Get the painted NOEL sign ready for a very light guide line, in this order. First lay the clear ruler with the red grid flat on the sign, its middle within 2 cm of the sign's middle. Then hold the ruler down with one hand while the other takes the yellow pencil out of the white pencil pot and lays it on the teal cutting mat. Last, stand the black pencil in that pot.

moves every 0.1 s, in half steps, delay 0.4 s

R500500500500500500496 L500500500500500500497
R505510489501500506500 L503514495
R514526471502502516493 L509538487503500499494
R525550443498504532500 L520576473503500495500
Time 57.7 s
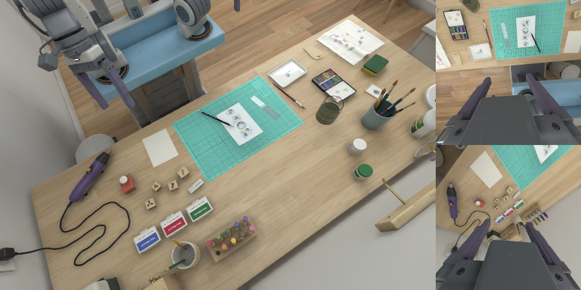C565 R427618332520592465594472479080e378554419 L514613415500600500415500448080e456553460

R536572416490508548493 L529610459502500489493
R543588394475510560500 L538636449498498484500
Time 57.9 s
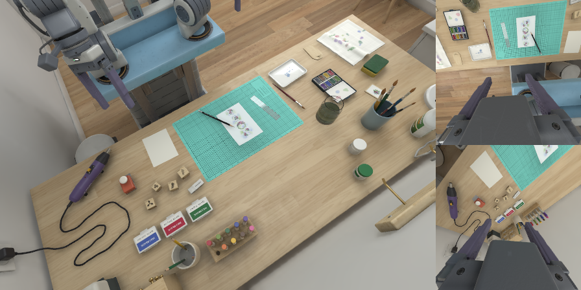C565 R427618332520592465594472479076e378554419 L514613415500600500415500448077e456553460

R550592380460510565493 L543652442493498478494
R553590375444506561500 L546660437486496474500
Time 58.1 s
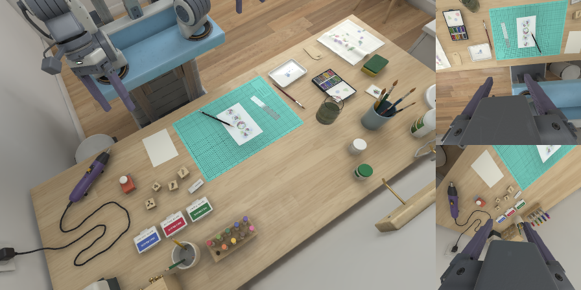C565 R428620330516592465595476479069e379554416 L515616414500600500415500448071e457553459

R559584373433498552494 L545662434481496471493
R562582376427490539500 L546664432476494475500
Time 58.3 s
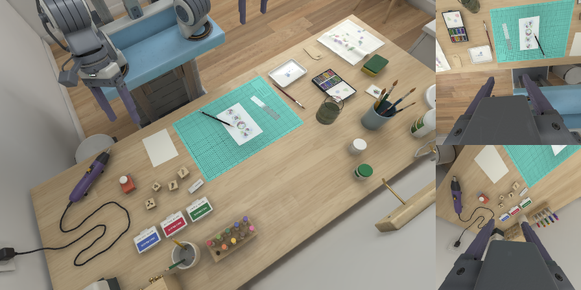C565 R430626324503593463597488477062e384553408 L518624411503600501415503448064e459553458

R568580377427482524492 L545662431474492478494
R572584378432474509500 L543664435472490484500
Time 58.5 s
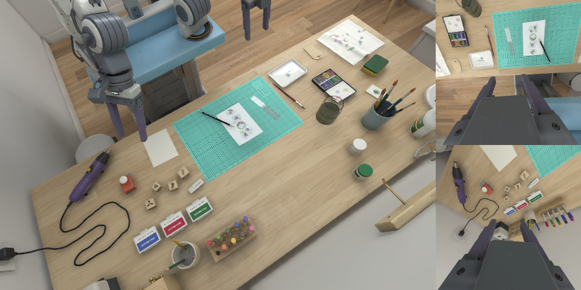C565 R434633315485588455597503475055e393553397 L521636407508600500416507447058e463553455

R577588378439468494494 L539664437470488490495
R571594379452466483500 L530662446472488496500
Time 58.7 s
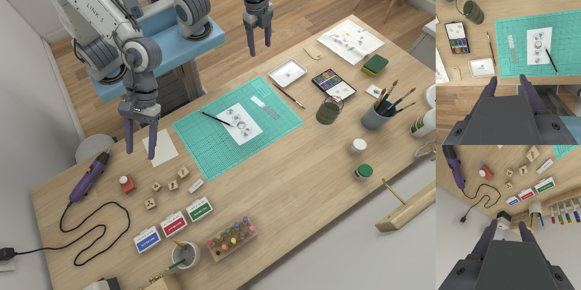C565 R438640305473576440595513473049e404556388 L525649402516599496417511445051e467552451

R558596385461468475497 L525654459476488501497
R540588397474474474500 L516634472481488504500
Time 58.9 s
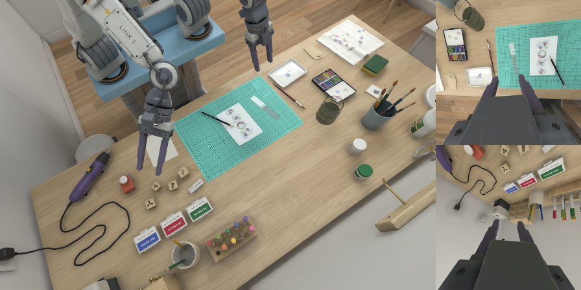C565 R443646295471561426596514474041e414561381 L528661397521597490419512443045e473553445

R521574416482482476500 L509610482487490506500
R508552441490490482500 L504576491491492506500
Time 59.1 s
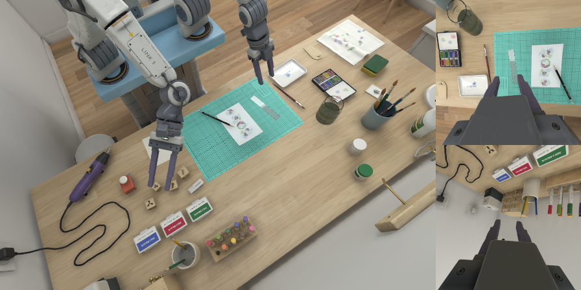C565 R449652286478548415598510481035e422567374 L531674392524596483421510440040e481555437

R501530465
L501518498
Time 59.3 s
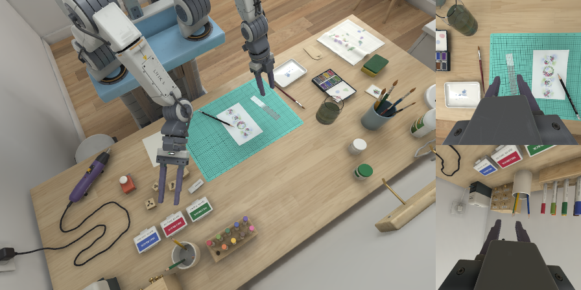C565 R454660277488540409599502488032e428574367 L533686388524594478423505437037e490560429

hold
hold
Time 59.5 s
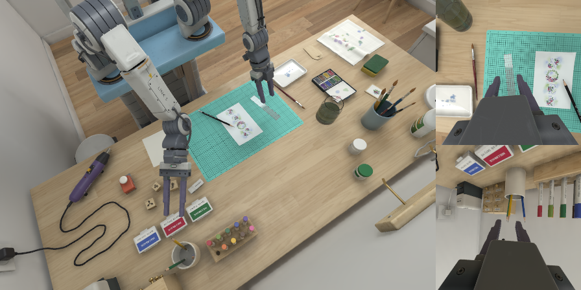C565 R456665271495537407600495493032e430580361 L534694387524594475424502435037e498565422

hold
L500504500
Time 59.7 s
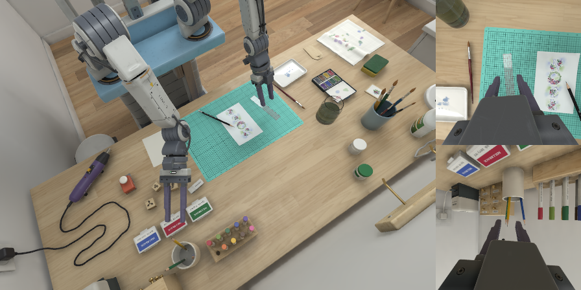C565 R456668268497536407600492494032e430583357 L534698387523594474425500434037e501568420

L501522498
L504540498
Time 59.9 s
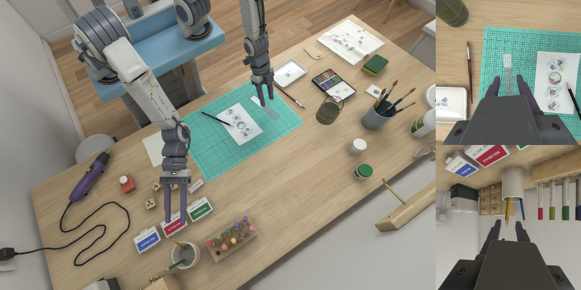C565 R456668267498536407600492494032e430584357 L534698387523594474425500434037e502569419

L504550498
L503548499
L501542498
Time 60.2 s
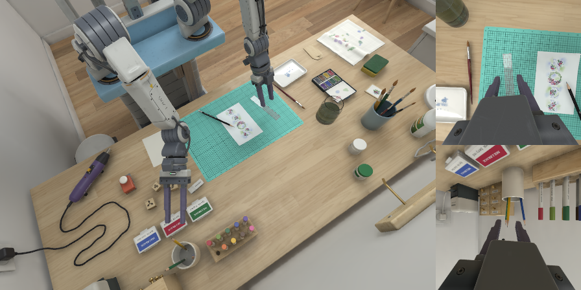C565 R456668267498536407600492494032e430584356 L534698387523594474425500434037e502569419

L500534500
L500522500
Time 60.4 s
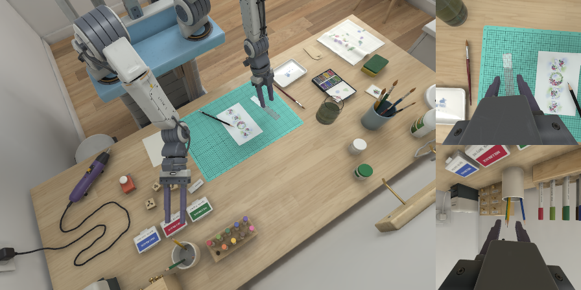C565 R456668267498536407600492494032e430584356 L534701386523594474425500434037e504571418

L500512500
hold
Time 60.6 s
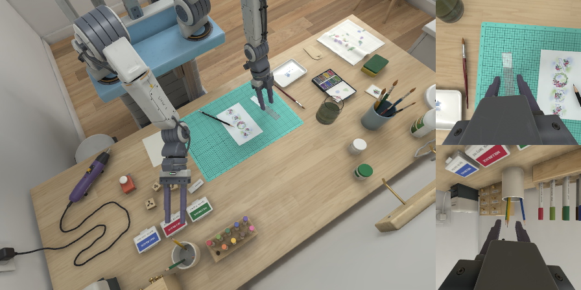C565 R456668267498536407600492494032e430584356 L535705386522594474425500434037e506574415

L500504500500500500484
hold
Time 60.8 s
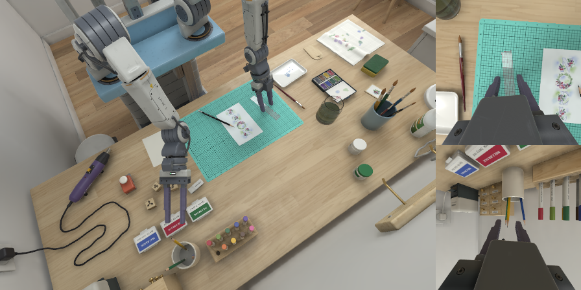C565 R456668268498536407600492494032e430584356 L535708386522594474425500434037e508576414

hold
hold
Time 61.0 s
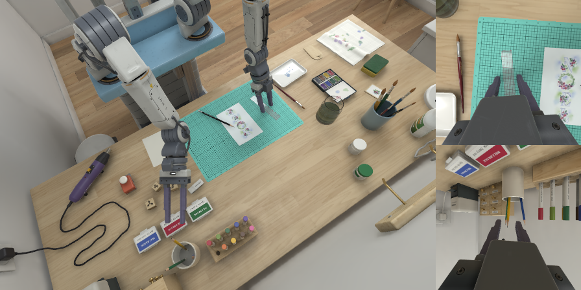C565 R456668268498536407600492494032e430584356 L535708386523594474425500434037e509577413

hold
hold
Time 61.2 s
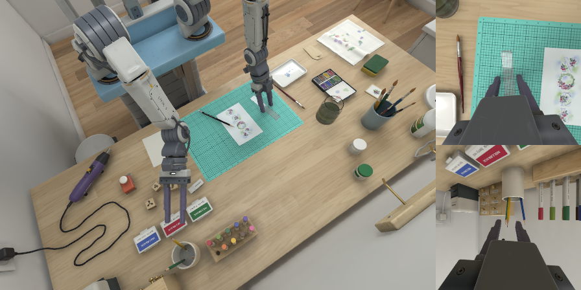C565 R456668268498536407600492494032e430584356 L535708386523594474425500434024e509577413

L491482496500502500504
L480462490
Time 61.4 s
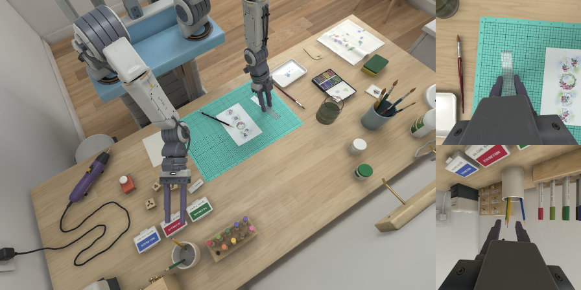C565 R456668268498536407600492494032e430584356 L535708386523594474425500434025e509577413

L448454471500508500500
L417460451500514500500
L389476435502520501500
L380486431500522500500
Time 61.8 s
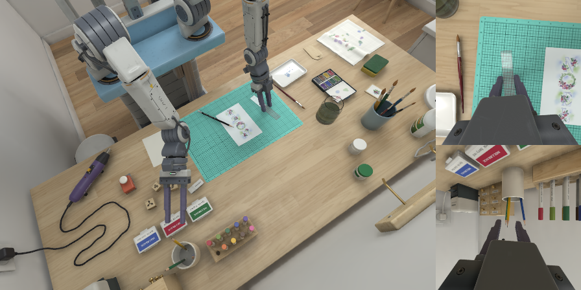C565 R456668267498536407600492494032e430584356 L534708386523594474425500434025e509577413

L390498438500520500500
L408508450499518502500
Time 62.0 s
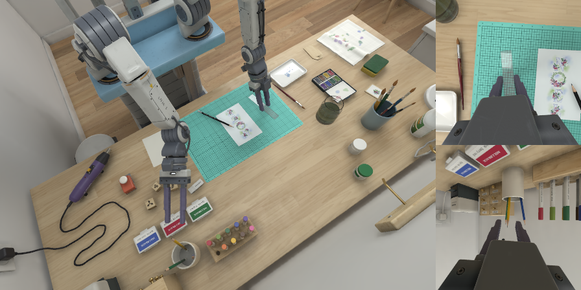C565 R456668268498536407600492494032e430584356 L531704384523594474424500435025e505574414

L437518464
L462526478
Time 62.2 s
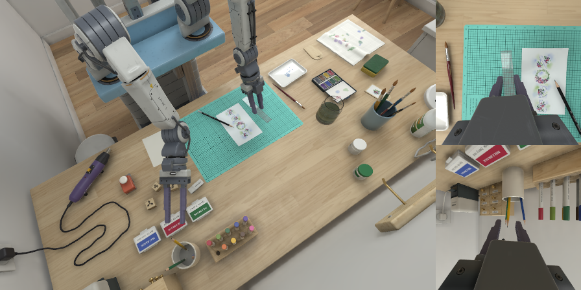C565 R456668267498536407600492494032e430584356 L522702379521594473421500439025e499571412

L480532487
L490532493
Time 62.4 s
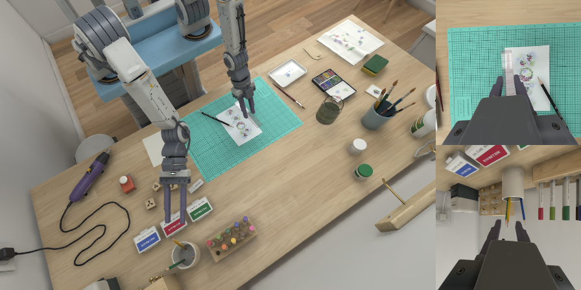C565 R456668267498536407600492494032e430584356 L514702374520594472417501444025e493571408

L496526499
hold
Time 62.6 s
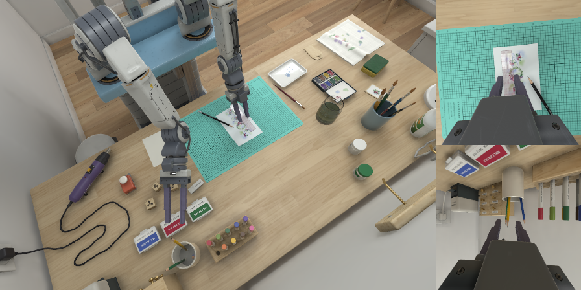C565 R456668268498536407600492494032e430584357 L509703371518594471416500446025e490572406

L500506500
hold
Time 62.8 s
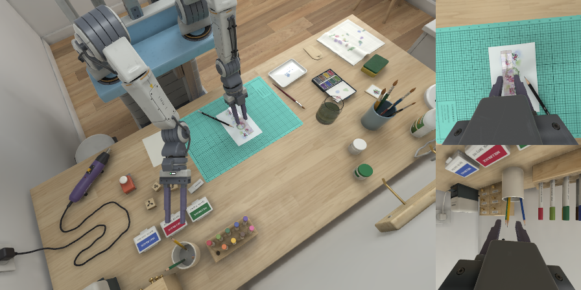C565 R456668268498536407600492494032e430584356 L507706370518594471415500447025e489573403

hold
L500500500500500500510
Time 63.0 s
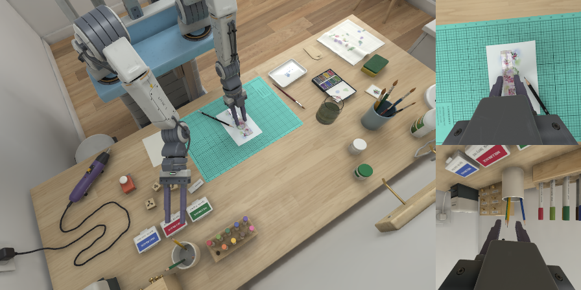C565 R456668267498536407600492494032e430584356 L507708370518594471415500447025e490575401

L500500500500500500508
hold
hold
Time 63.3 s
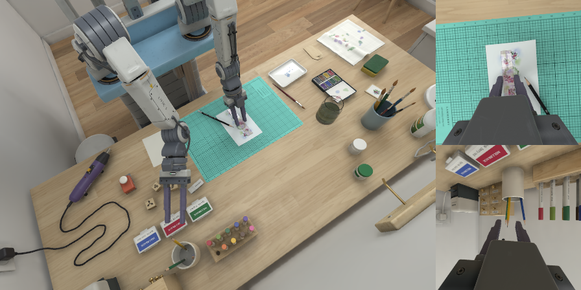C565 R456668267498536407600492494032e430584356 L507708370518594471415500447025e490576400

hold
hold
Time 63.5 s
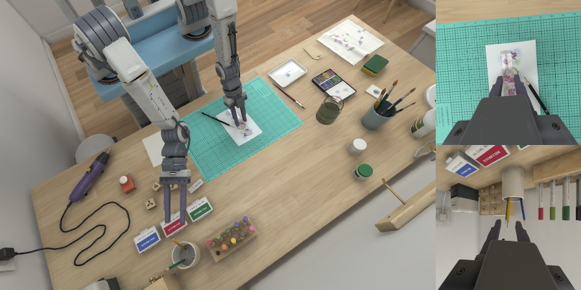C565 R456668267498536407600492494032e430584356 L507708370518594471415500447035e490576400

L500494500
L500486500
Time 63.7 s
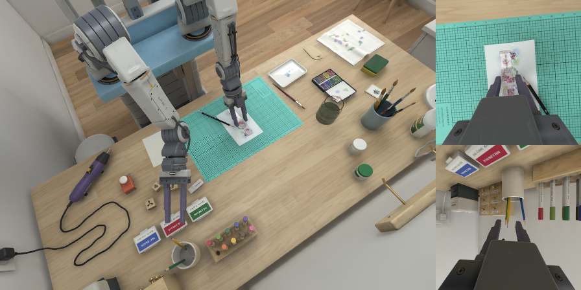C565 R456668267498536407600492494032e430584356 L507708370518594471415500447033e490576400

L500482500
hold
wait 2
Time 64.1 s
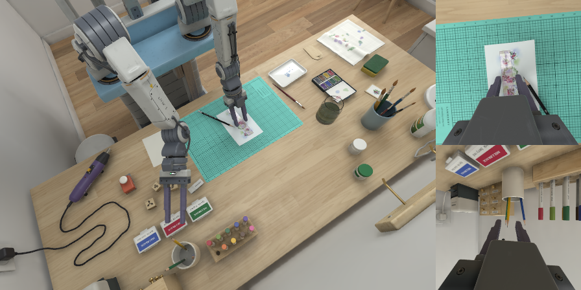C565 R456668267498536407600492494032e430584356 L507708370518594471415500447033e490576400

hold
L500498500500500500467
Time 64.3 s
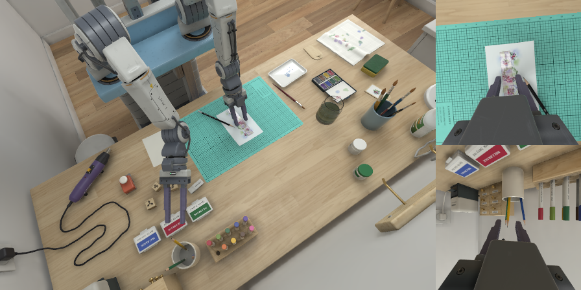C565 R456668267498536407600492494032e430584356 L507707370518594471415500447033e490575401

hold
hold
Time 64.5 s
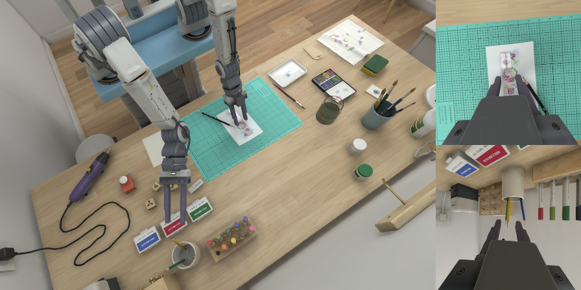C565 R456668267498536407600492494032e430584356 L507706370518594471415500447033e489574402

L500500500
L500502500
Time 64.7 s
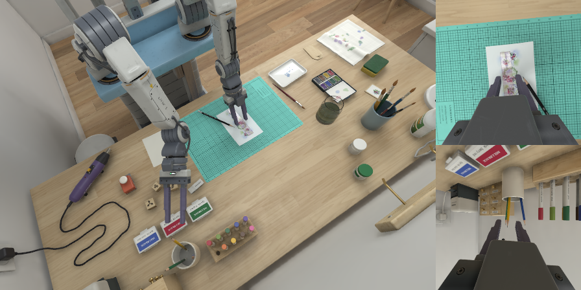C565 R456668267498536407600492494032e430584356 L507706370518594471415500447033e489574402

L500508500
L500512500
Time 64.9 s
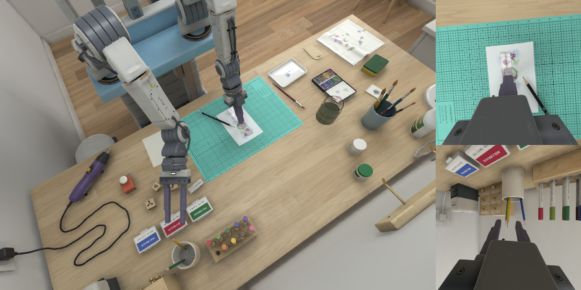C565 R456668267498536407600492494032e430584356 L507706370518594471415500447000e489574402

L500516500
L500514500
L500510500
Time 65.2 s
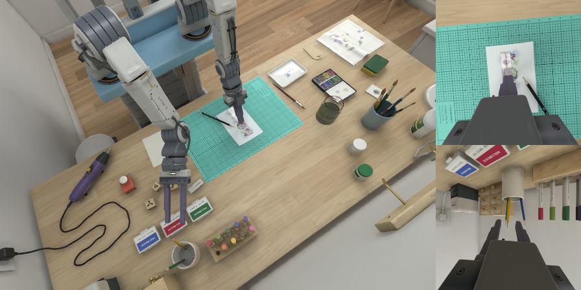C565 R456668267498536407600492494032e430584356 L507706370518594471415500447000e489574402

hold
hold
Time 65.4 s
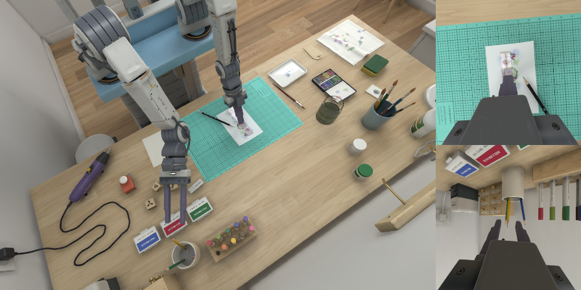C565 R456668267498536407600492494032e430584356 L507707370518594471415500447000e490575402

hold
R499506480
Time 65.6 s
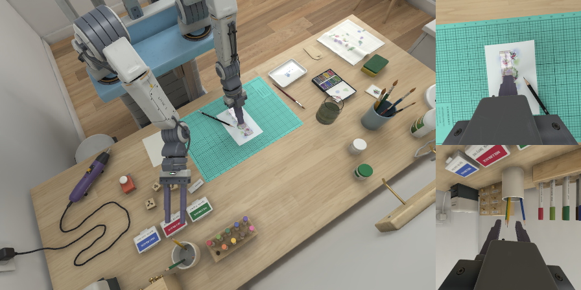C565 R456668267498536407600492494032e430584356 L507708370518594471415500447000e490576401

R496512462
R496518447
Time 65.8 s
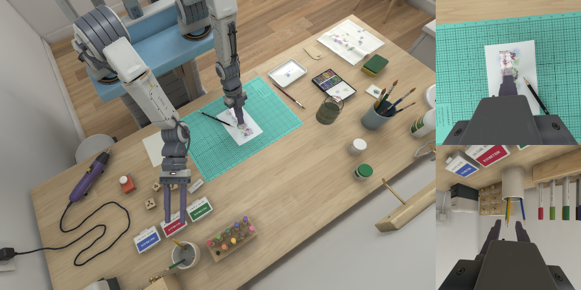C565 R456668268498536407600492494032e430584356 L507708370518594471415500447000e490576400

R497520446
R497518450
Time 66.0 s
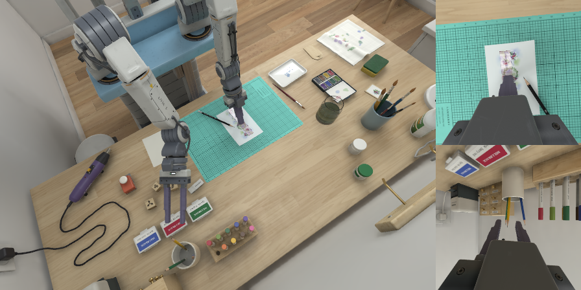C565 R456668268498536407600492494032e430584356 L507708370518594471415500447000e490576400

R498516456
R497514460
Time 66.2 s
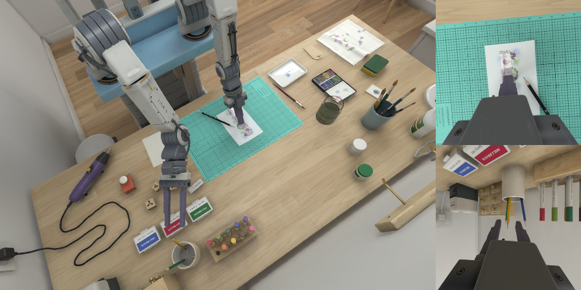C565 R455669264498536407600492494032e430585355 L507708370518594471415500447000e490576400

R499514466
R499510476
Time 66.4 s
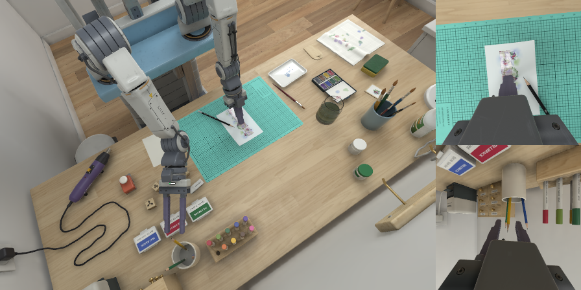C565 R455670261498536407600492494032e430587353 L507708370518594471415500447000e490576400

hold
hold
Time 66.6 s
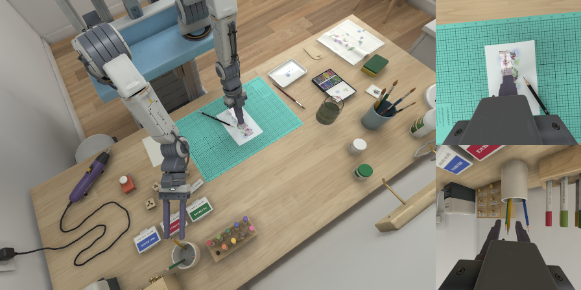C565 R455672257497536407600492494032e430589351 L507708370518594471415500447000e490576400

hold
hold
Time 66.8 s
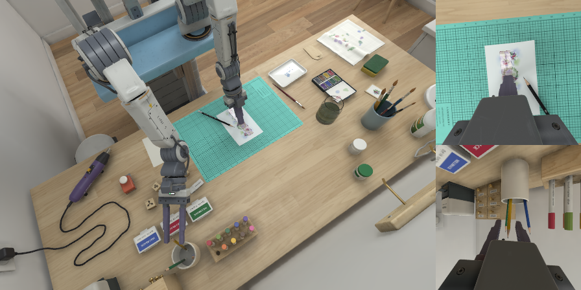C565 R455673254498536407600492494032e429591349 L507708370518594471415500447000e490576400

R500500500500498500468
hold
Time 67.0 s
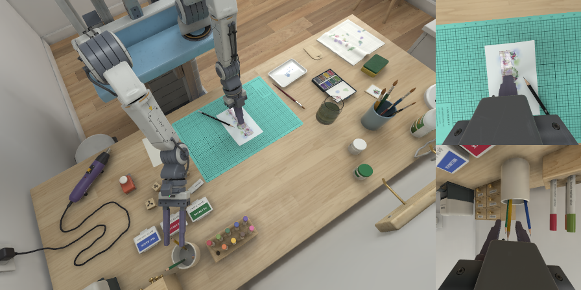C565 R455673253498536407600492494032e429592348 L507708370518594471415500447000e490576400

hold
hold
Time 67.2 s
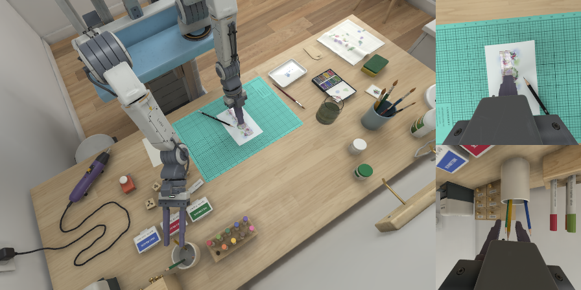C565 R455673253498536407600492494032e429592348 L507708370518594471415500447000e490576400

hold
hold
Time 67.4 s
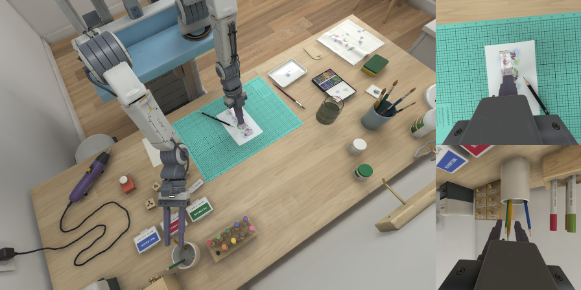C565 R455674253498536407600492495012e429592348 L507708370518594471415500447000e490576400

R500474500
R500446500
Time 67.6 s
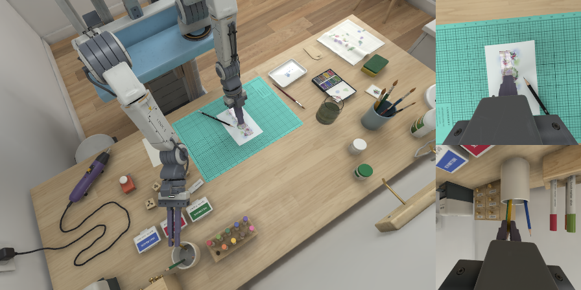C565 R455673253498536407600492495006e429592348 L507708370518594471415500447000e490576400

R500414500
R502394501501502498500
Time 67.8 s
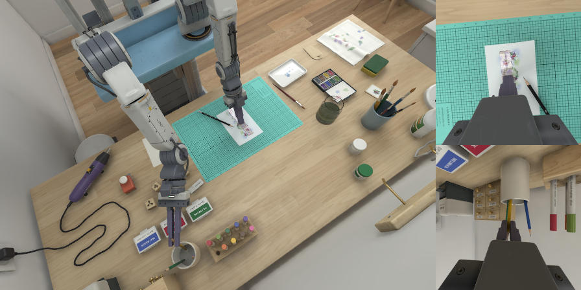C565 R455673253498536407600492495006e429592348 L507708370518594471415500447000e490576400

R503380509503502492500
R506378523506504480500
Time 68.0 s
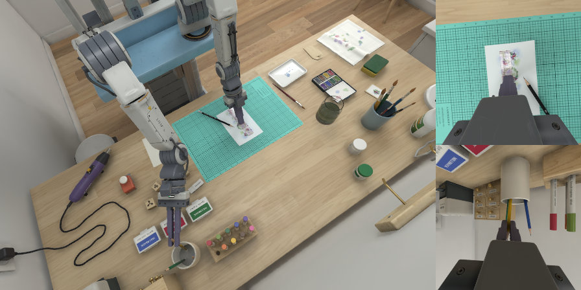C565 R455672253498536407600492495006e429592348 L507708370518594471415500447000e490576400

R512404563518508462500
R518442600529510445500
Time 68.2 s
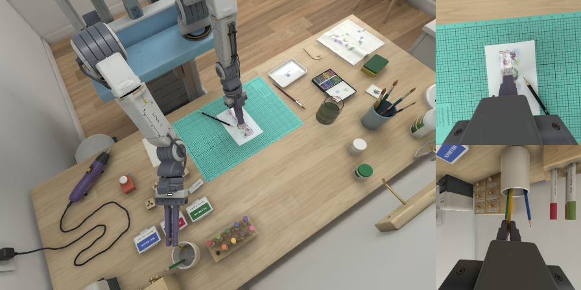C565 R455665253499536407600492495006e428588350 L507708370518594471415500447000e490576400

R523484630543512435500
R526512643550516430500
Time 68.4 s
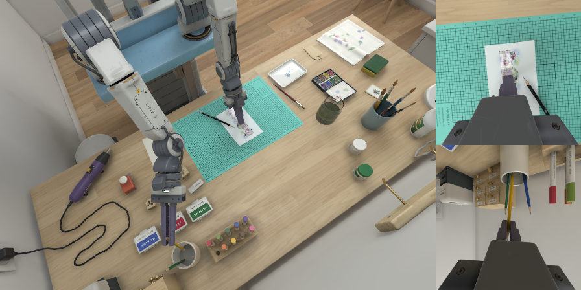C565 R455656253498536407599490494006e425583353 L507708370518594471415500447000e490576400

R526532643553518430500
R527542639555522431500
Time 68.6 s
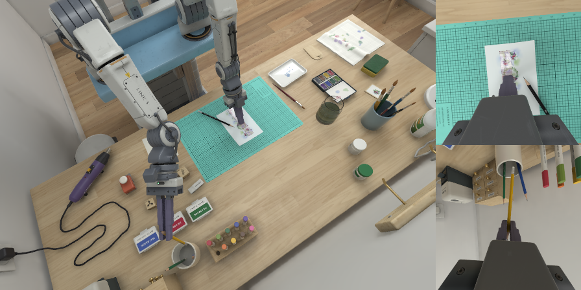C565 R456649258501540408598481492006e422576358 L507708370518594471415500447000e490576400

R525550631556526432500
R524554625557530434500
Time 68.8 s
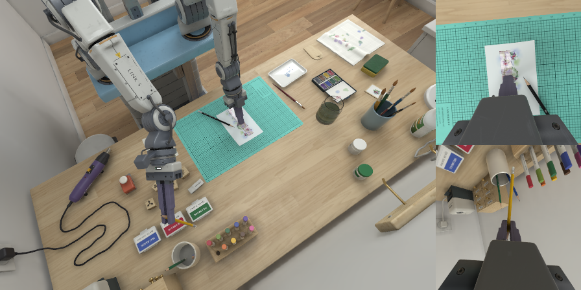C565 R457647265504547412594469488006e419570365 L507708370518594471415500447000e490576400

R524560618558532437500
R522564612558534440500
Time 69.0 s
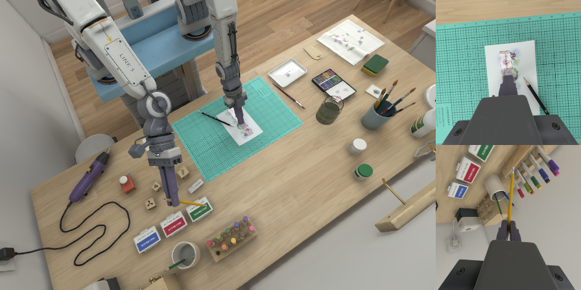C565 R460649279512559420584451476006e416565371 L507708370518594471415500447000e490576400

R519572606560538444500
R517576602561542447500
